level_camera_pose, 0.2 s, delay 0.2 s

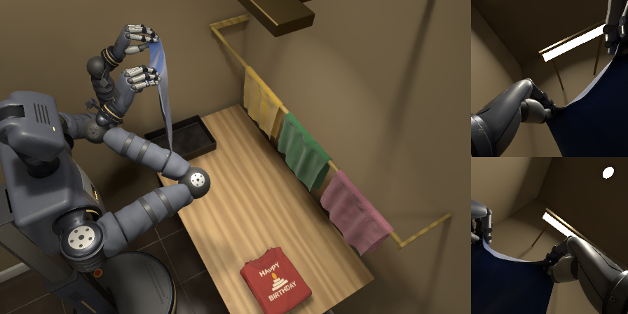R -205 669 771, 81 7 58, 2 -99 10, 0, tips 16 43 123, 21 56 126, 4 55 124, -12 50 122, -28 51 109. L -227 680 950, 98 3 21, -4 100 3, 0, tips 14 -39 126, 21 -50 125, 4 -48 126, -12 -47 122, -28 -49 109. Base. Camera 2248, 3 81 59, 100 -4 0
R449667443581507558502401510000t500500500i500500500m500500500r500500500l500500500 L443670487598503521496600503000t500500500i500500500m500500500r500500500l500500500 B500500500

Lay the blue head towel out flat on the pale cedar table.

R457675441582504558500400507000t501511496i499489496m500496498r500501500 L448677485598500518500600502000t502478492i499511495m501507496l500499500
